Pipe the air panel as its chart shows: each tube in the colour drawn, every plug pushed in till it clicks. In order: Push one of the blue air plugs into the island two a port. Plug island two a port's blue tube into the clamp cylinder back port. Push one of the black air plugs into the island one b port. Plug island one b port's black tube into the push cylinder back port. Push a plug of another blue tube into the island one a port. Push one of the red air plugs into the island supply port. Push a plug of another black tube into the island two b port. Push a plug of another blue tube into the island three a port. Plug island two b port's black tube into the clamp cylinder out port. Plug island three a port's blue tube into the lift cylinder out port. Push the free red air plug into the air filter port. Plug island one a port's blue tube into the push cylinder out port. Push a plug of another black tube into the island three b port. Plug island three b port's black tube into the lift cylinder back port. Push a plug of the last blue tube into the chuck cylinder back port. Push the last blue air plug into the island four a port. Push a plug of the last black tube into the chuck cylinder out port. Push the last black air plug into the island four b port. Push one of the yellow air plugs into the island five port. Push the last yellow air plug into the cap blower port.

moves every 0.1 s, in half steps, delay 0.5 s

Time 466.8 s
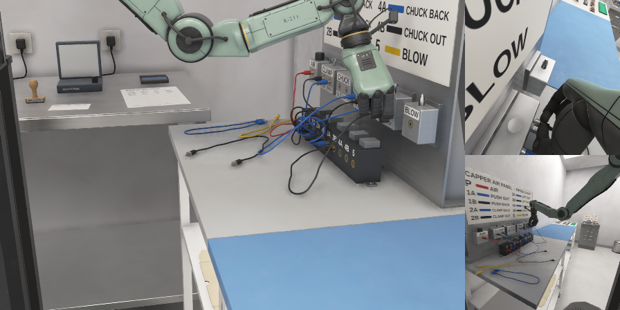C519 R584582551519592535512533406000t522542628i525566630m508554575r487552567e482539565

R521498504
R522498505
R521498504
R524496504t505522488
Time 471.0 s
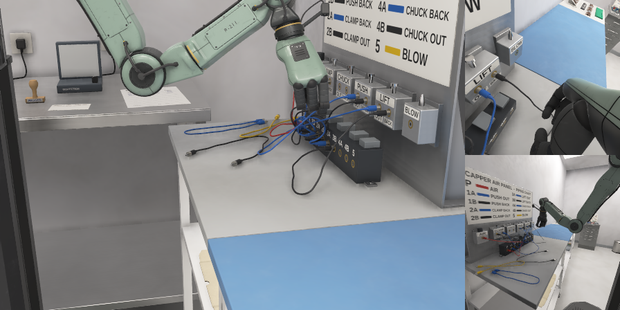C519 R547579560517593533521529407010t522536629i524577631m508552590r487549579e452559569

R462520605496480498500
R464520606493480498500
R466520607495478497500
R466522607496478498500
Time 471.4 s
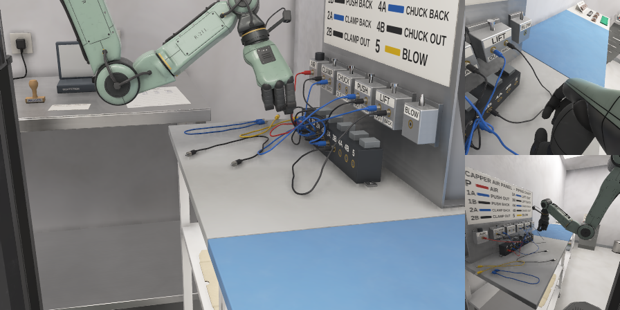C519 R531583578514594531531525408010t522536629i524577631m508552590r487549579e436565574

R464522606496480498500
R467520606496480495500
R474520605496480495500
R483522603497482497500
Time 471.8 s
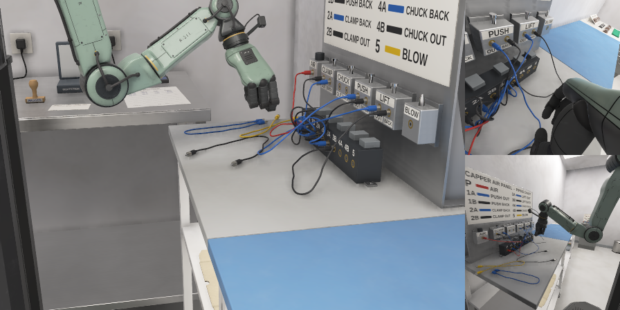C519 R522588600512595527545519413010t522536629i524577631m508552590r487549579e428567577

R499524601497484497500
R513526600499486498500
R522526598500488497500
R527526597500488497500
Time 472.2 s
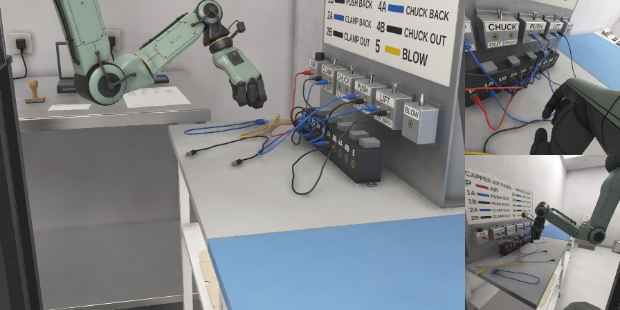C519 R514592624511596525559514420010t522536629i524577631m508552590r487549579e425567581

R526526592500490497500
R525528585500490497500
R521528568500492497500
R518528545
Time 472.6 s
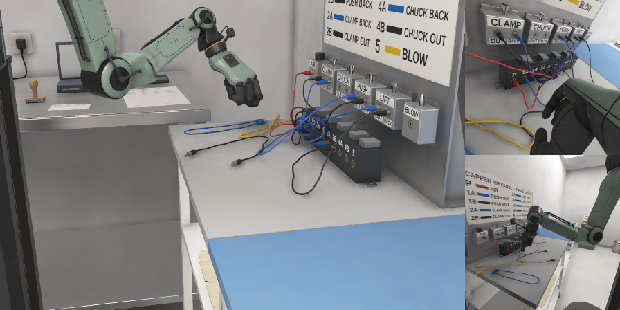C519 R513598646510597523568510428010t522536629i524577631m508552590r487549579e429564590

R513520523502498499500
R506508508
hold
R502498499500500500500
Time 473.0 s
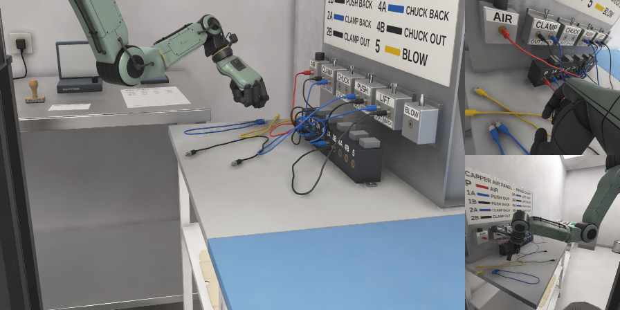C519 R518604667510597522574507433010t522536629i524577631m508552590r487549579e435559603

hold
hold
hold
R497512503497508503500t500502500i500498500
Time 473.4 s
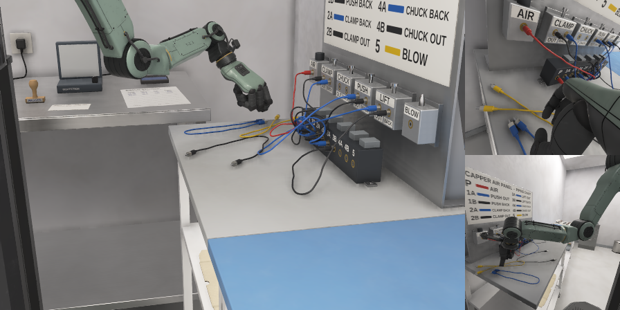C519 R520608673511597522576507435010t522536629i524577631m508552590r487549579e438557608

R494526505493518503500t500502499i500497499
R492536506489522506500t501508497i501492497m500500497r500500498
R492540506489524506500t500501500i500498500m501500500r500499500
R495536504491518505500t501504499i501495498m500500499r500500499
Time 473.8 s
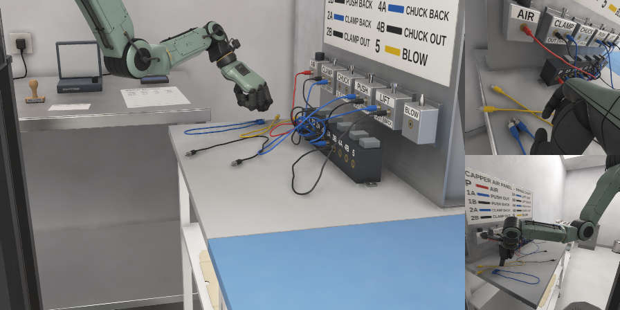C519 R521608673511597522576507435010t522536629i524577631m508552590r487549579e438557608

R496530501495510504500t499496502i499502502m500500502r500500501
R497524500498506501500t500498501r500500501
R500518500
R500510500
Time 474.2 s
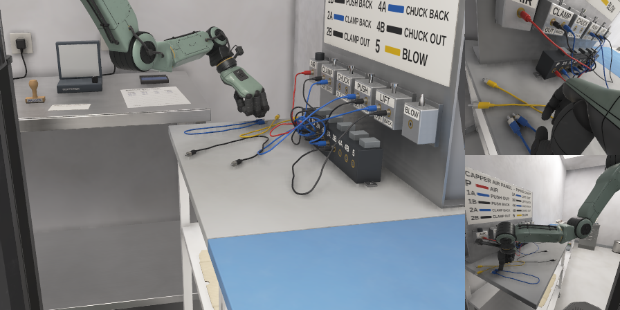C519 R519614674510598515566505425003t523540627i524572629m508552588r487549579e441553613

R500504500
Ri500501500
hold
hold
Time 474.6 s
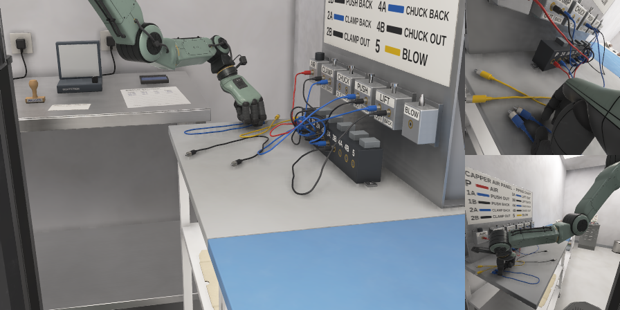C519 R518621674510599511560503420005t522538628i524573631m508552590r487548579e444548619

hold
R500502500t500502500i500499500
Rt499505500i500496500
hold
Rt500504500i501496500
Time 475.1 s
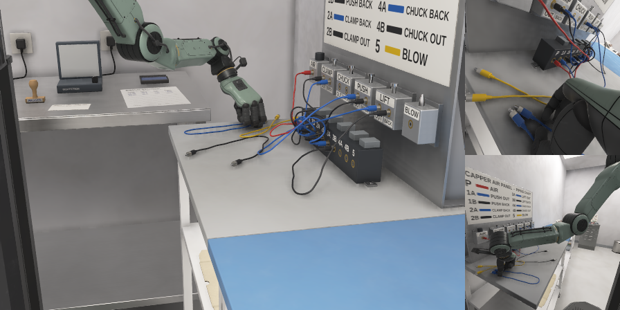C519 R519622674510599511560503420005t523538628i524573630m508552590r487548580e444548620

Rt500503500i500496500
Ri500496501
R500504500t500503500i500496501
Rt500503500i500496500
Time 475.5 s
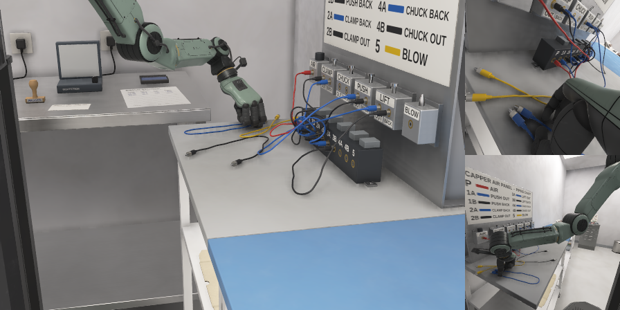C519 R519622674510599511560503420003t522540628i524572630m508552590r487548580e444548620

Rt500504500i500496500
Rt500504500i500496500
Rt500504500i500495500
R500504500t500501499i500498499
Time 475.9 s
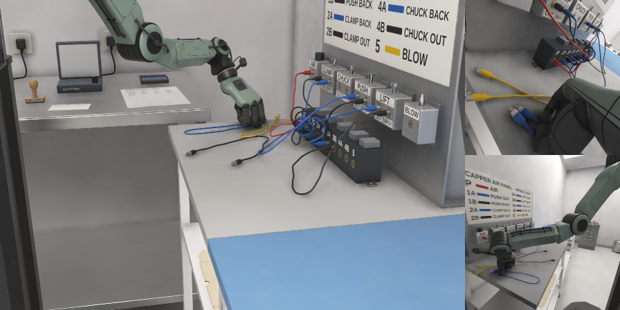C519 R518622674510599511560503420000t522544628i525567630m508552590r487548580e444548620

Rt501505497i501494497m500500497r500500497
Rt502509495i502491495m500499496r500500496
Rt502510495i502491495
Rm500500496r500500496
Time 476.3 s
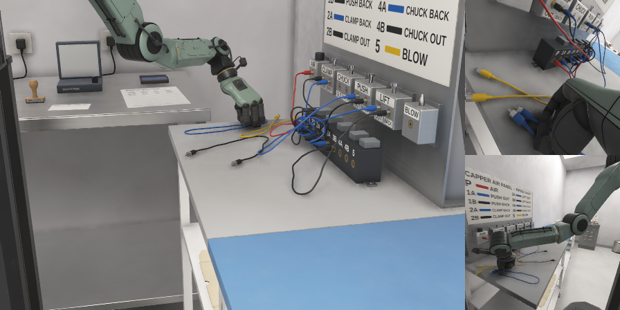C519 R519622674510599511560503420000t522547629i525564631m508552590r487548580e444548620

Rm500500496
Rm500500496r500500497
Rm500500496r500501497
Rm500500496r500501497
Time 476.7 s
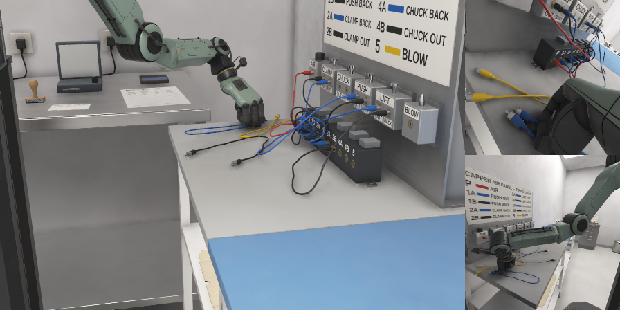C519 R519622674510599511560503420000t522546629i525564631m508552587r487548577e444548620

R500502500m500500496r500501497
R496500498494500502500t501508496i501493496m500501497r500501497
R488494494491500505500t501507497i501494497m500501498
R480492488491500505500m500502498r500501498
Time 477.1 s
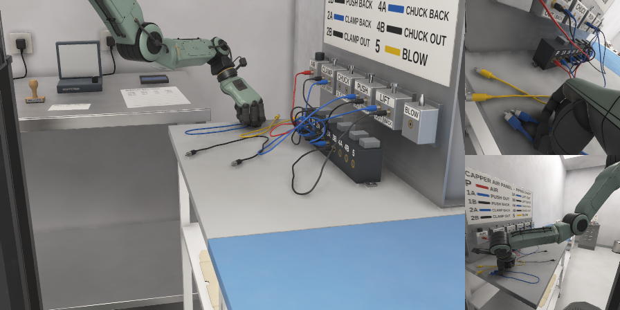C519 R518622674510599511560503420000t522547629i526563630m508552582r487548573e444548620

R469496481494500502500t500506497i500494497r500502499
R465496479t500504498i499496498
R466498476m500500502r500500501
R471500480t501505498i501496498r500499502
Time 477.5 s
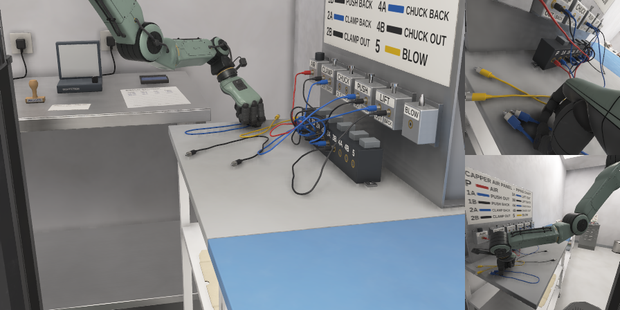C519 R518622674509599510560502420000t522547629i526563631m508552578r487550569e444548620

R475504484
R482504491t501504498i501497498m500499502r500499502
Rm500499503r500499502
R500500500498500501500r500499502
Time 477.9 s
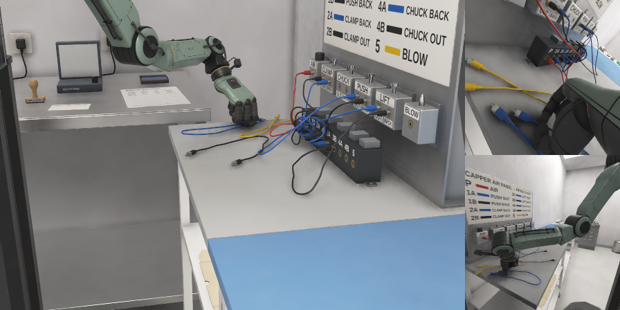C519 R512621670507600505560500420000t522546629i525563631m508554576r487552568e441551617

Rm500500502r500500502
Rm500500502
Rt501502499i500499499m500500502r500500502
Rt500497499i499504499m500500505r500499504
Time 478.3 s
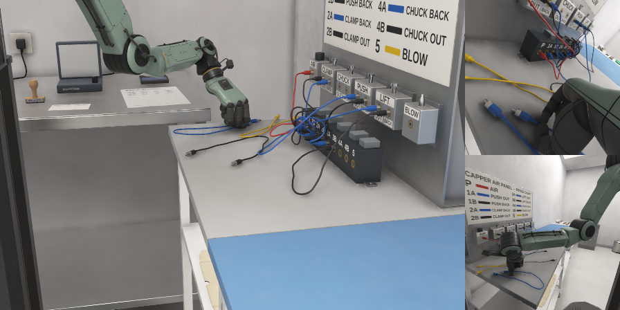C519 R506621667507600505560500420000t522546629i525563631m508554578r487551570e436555612

Rt500493499i498509499m500500507r500499506
Rt500492500i498510500m500500503r500499506
Rt500495500m500500503
Rm500500502
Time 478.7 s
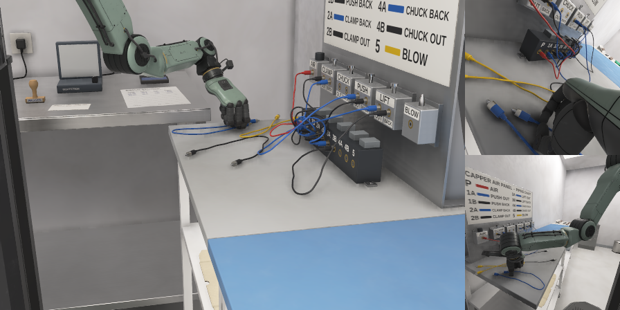C519 R506621667507600505560500420000t522546629i525564631m508553581r487550572e436555613

hold
hold
hold
R512494508506496498500t500498500i500501500
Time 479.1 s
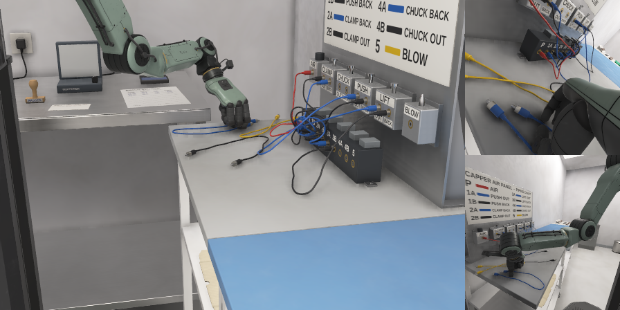C519 R506621667507600505560500420002t522541628i524571630m508553587r487549578e437555613

R525490516512490493500
R532488521517486492500i500501500
R534488524517484492500i500501500
R527496517513486494500
R516508510509492495500
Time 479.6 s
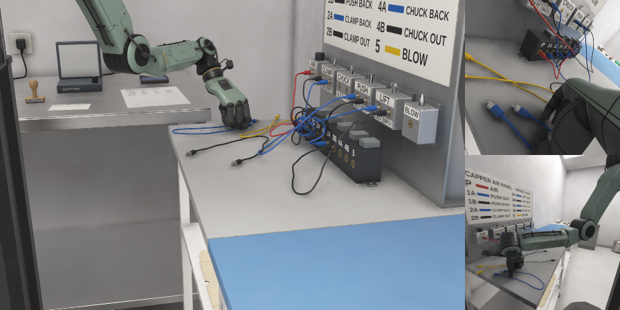C519 R506621667507600505560500420006t522539628i524575631m508553589r487549580e437555613

R507516505
R501516502
R500510500
hold
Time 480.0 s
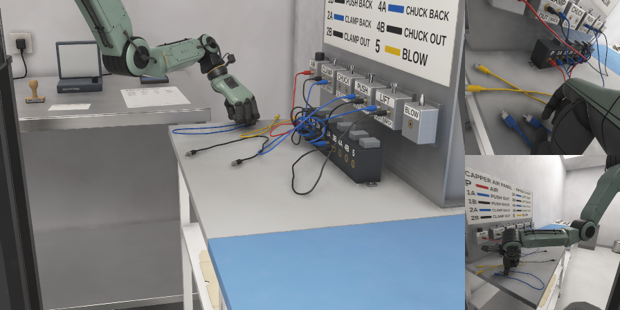C519 R513618672511598516568505427008t522537628i524576631m508553589r487549580e437556610

hold
hold
R500502500
R500504500t500501500i500498500
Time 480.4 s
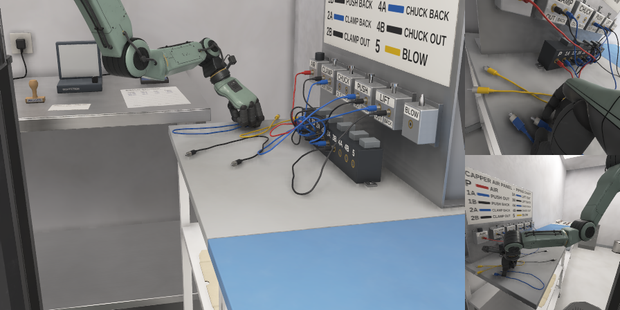C519 R515621673512597520570506429009t522537628i524576631m508553589r487549580e437556609

Rt500505500i500495500
R500504500
Ri500496500
Rt500502500i500496500
Ri500496501
Rt500498499i500499500
R497506500t501501498i501499499m500500498r500500498
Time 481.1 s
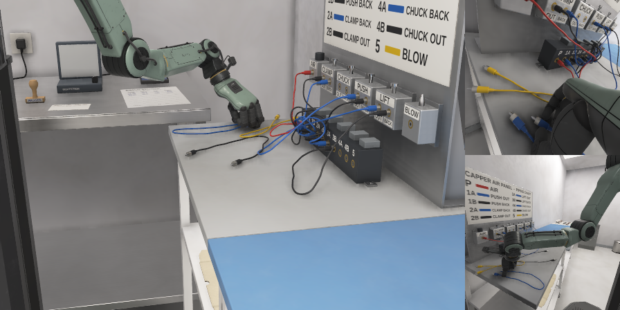C519 R515622673512597520570506429006t522538628i524574630m508553589r487549580e437556609

Rt501504497i501497497m500500496r500500496
R500504500t501505498
Rt500506499i500495499m500500496r500500496
Rm500500496r500500497
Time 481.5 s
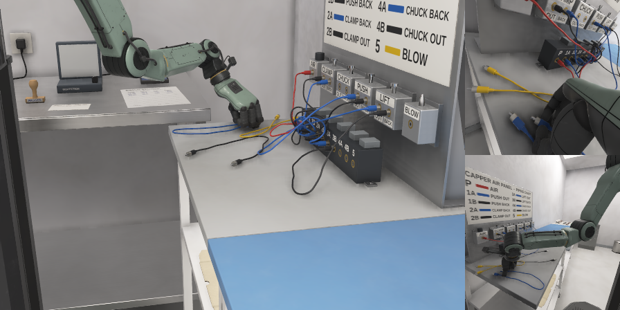C519 R515622673512597520570506429001t522541629i524570630m508553589r487549580e437556609

Rm500500496r500500497
Rt501506498i501495498m500500496r500501497
Rm500500496r500501497
R499496498t501508497i501493497r500501497
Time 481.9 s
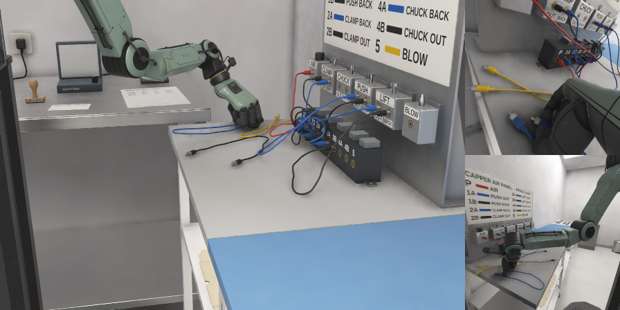C519 R515622673512597520570506429000t522542627i525569629m508553586r487549576e437556609

R492478483501504502500t503515493i503486493m500501498r500501498
R484460467501508502500t503518490i503483490r500501498
R476454445501514502500t503516492i502485492m500501498r500501498
R471458426503520503500t504518490i499484490r500501498
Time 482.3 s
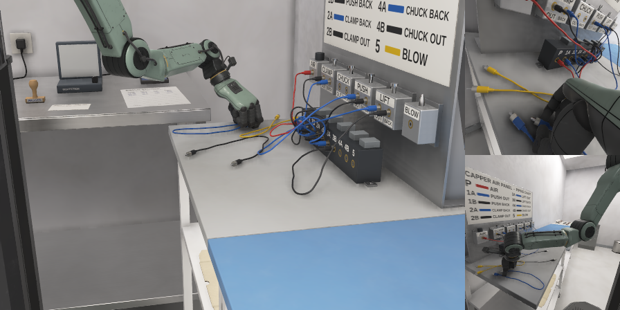C519 R515622673512597520570506429000t522542628i525568630m508553581r487549572e437556609

R467466414503524503500t505520489i503482488
R467470408503524503500t505521488i505481487m500500499
R470472406504526502500i504481487
R476472406504526502500
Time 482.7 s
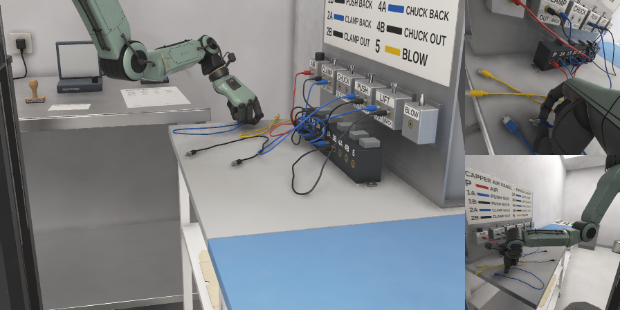C519 R514617670512597521568507427000t522544628i529567630m508554578r487550569e435558606

R492466407504526502500
R507462407504526502500
R518458408507526497500
R525456410511526491500
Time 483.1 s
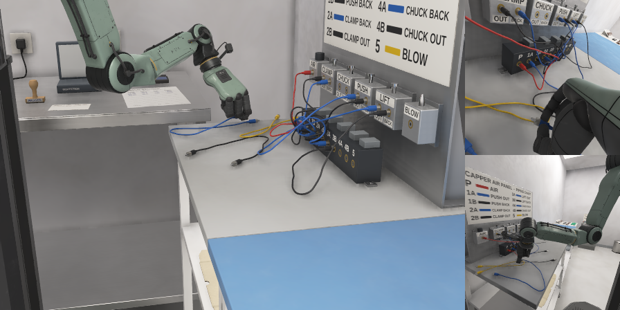C519 R507609652514597521555510417000t521544628i525567630m508554576r487551567e428564594

R531456414511524491500
R537456421508522494500
R552456440505518493500
R570456459504512492500
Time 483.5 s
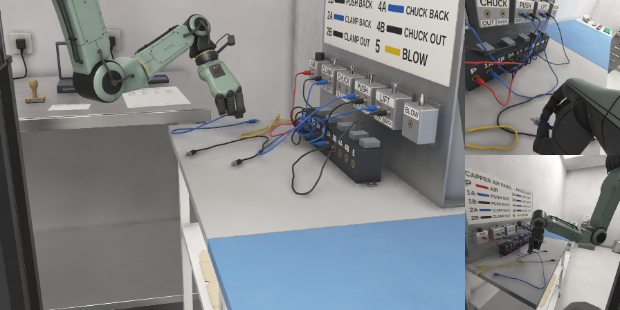C519 R505601632517596523538515409000t522544628i525567630m508554576r487551567e424566584

R582458475501508494500
R590460484
R593462492497504503500
R592468496497504505500
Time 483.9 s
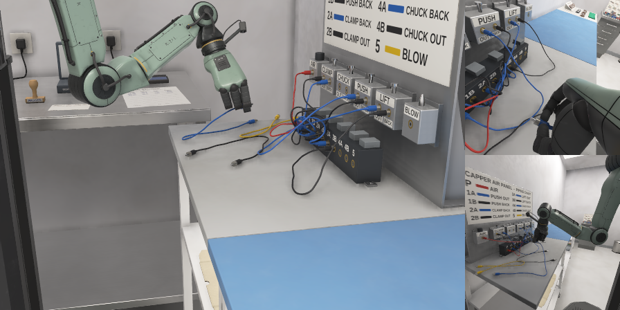C519 R512591613527592527523521405000t522544628i525567630m508554576r487551567e423567578

R588484504495502509500
R584498509493500511500
R580506513493500511500
R575512514495500509500
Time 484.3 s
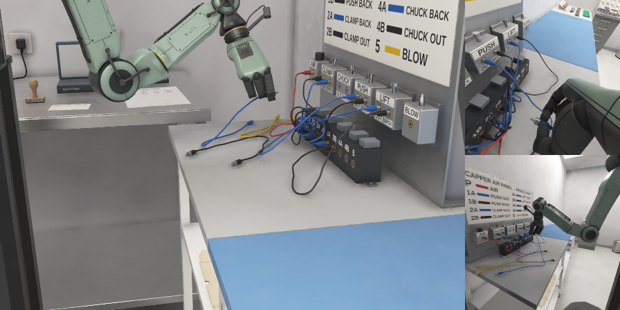C519 R530582607531591527517523404000t522544628i525567630m508554576r487551567e436564583

R567514513
R557514513
R544514510
R532512508
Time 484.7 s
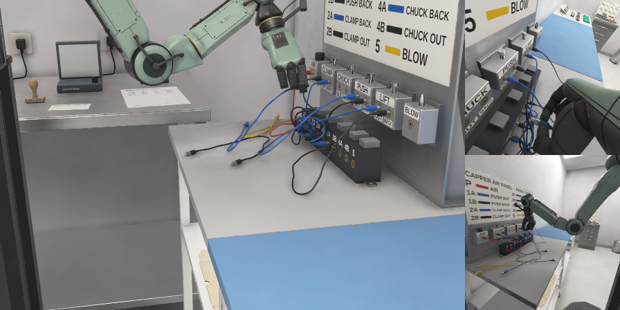C519 R549578607525594523514520403000t522544628i525567630m508554576r487551567e455555590

R515508503
R504502502500500500500t505519490i503482488
Rt505517491i503484489
Rt504512494i502487492m500501498r499501499
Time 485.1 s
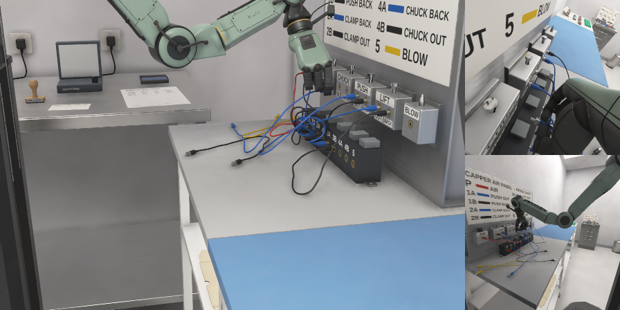C519 R564581610521596521513518403000t522544628i525567630m508554576r487551567e468546594

Rt503508496i501491495
Rm500500499
Rm500499501
R504500499500498500500
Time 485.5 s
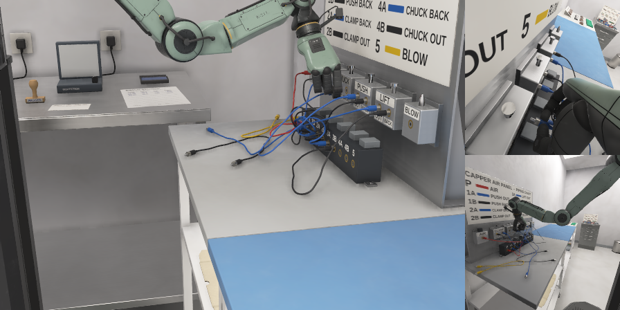C519 R568583611521596521513518403000t522544628i525567630m508554576r487551567e471544595

R507498499500496500500
R510496500500496500500
R510496500
R510498500500498500500
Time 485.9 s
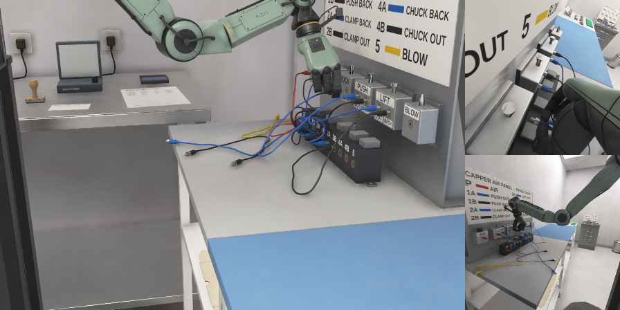C519 R568583611521596521513519403000t523543628i525567630m508555574r486552567e471544595

R511498501
R510498502
R508498501t502510495i502491494r501500501
R508498501t503513494i503488493
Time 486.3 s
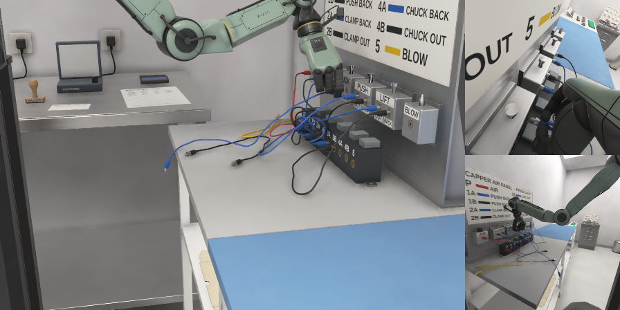C519 R570582611520596521515518403000t523543628i525567630m508554575r486552566e472543595

Rt503515493i503486491
Rt504517492i503484490
R501500502t504518490i501482487
Rt505520489i503481487
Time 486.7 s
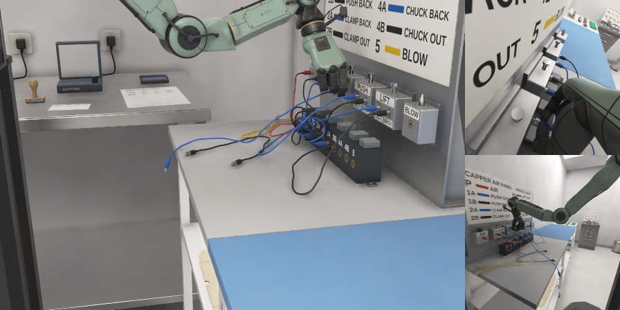C519 R572582611520596521516518403000t523543628i525567630m508554575r486552566e474542596

Ri504482488
Rt504519490i503481488
hold
hold
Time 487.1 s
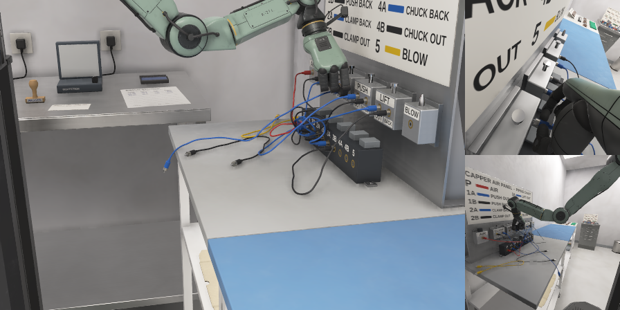C519 R572582611520596522516519403000t522544628i525567630m508554575r487552567e474541596

Rt505520489i504481487
R501500502
R503500503
R504498502
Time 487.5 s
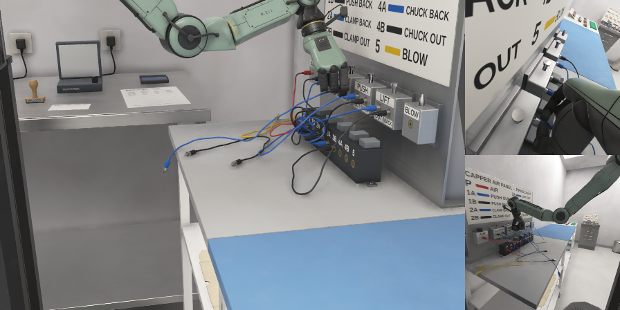C519 R572582611520596522516518403000t522544628i525567630m508554575r487552567e474541596

R507498502
R513498503
R515498503
R518500503
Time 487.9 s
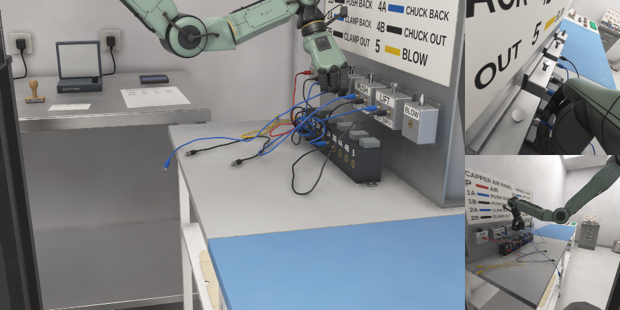C519 R572582611520596522516518403000t522544628i525567630m508554575r487552567e474541596

R519500505
R522500505
R526500507t504520488
R526500507
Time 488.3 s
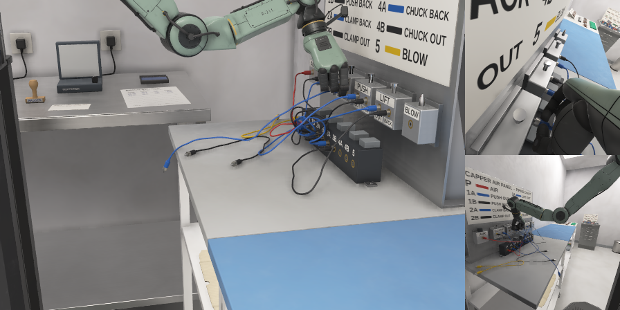C519 R573582611520596521516518403000t522544628i525567630m508554575r487552567e475541596

R522498505
R521498504500498500500
hold
hold
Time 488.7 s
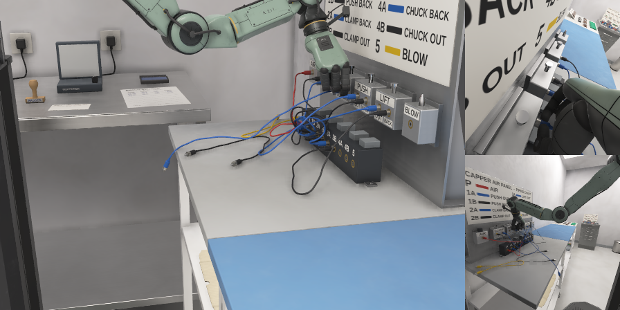C519 R574582611520596521516518403000t521544628i525567630m508554575r487552567e476539596

hold
R511500504
R504500502t505515492i503485491
R503500500t501505498i501494498
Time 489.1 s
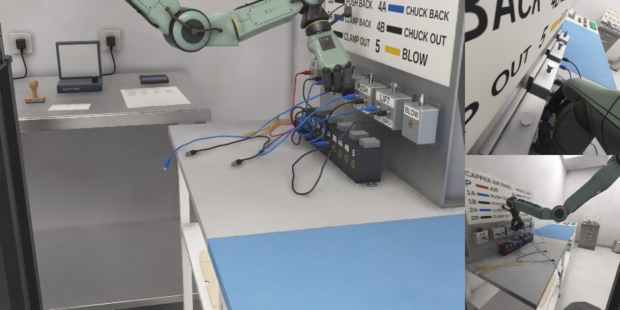C519 R575582612520596521516518403000t519544627i525568630m508554575r487552567e477538597

Rt499500500i499500500
Rt499499500i499501500
R504500502
Rt501499499i500501499
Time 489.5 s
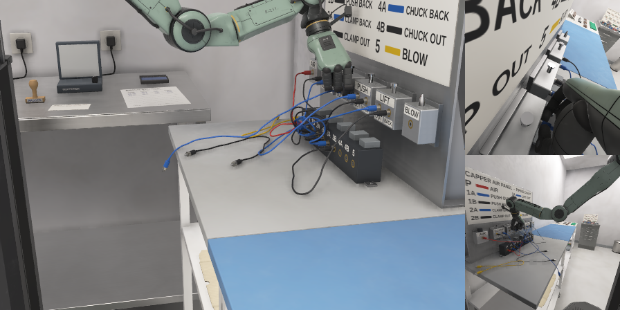C519 R575582612520596521516518403000t519544627i525568630m508554575r487552567e477539597

Rt501498499i500503499
Rt502494501i499507500m500499504r500498503
Rt502494501m500498508r500497507
Rt502497501i499503500m500499510r500497508
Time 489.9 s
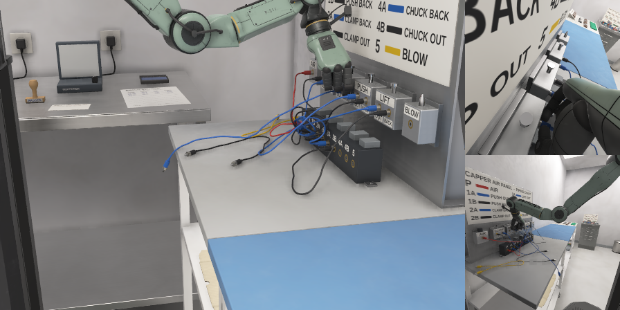C519 R575582611520596521516518403000t518542628i524569631m508554575r487552567e476539596

Rm500499508r500498508
Rt501501500i500499500m500500506
Rr500500503
Rm500501502r500500502
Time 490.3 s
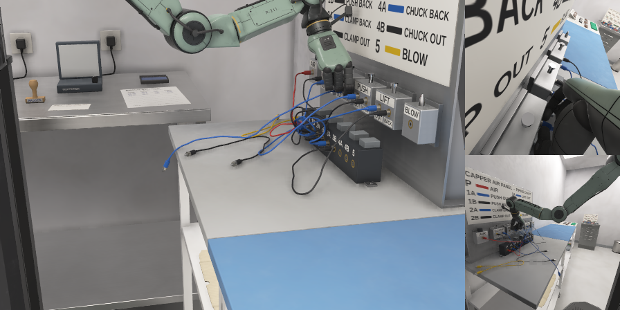C519 R575582612520596521517518403004t519540627i524572630m508554576r487552568e477539596

hold
R498498501m499500501
R492484499t501501500i500498500
R481472495500496500500i500500501m500500501
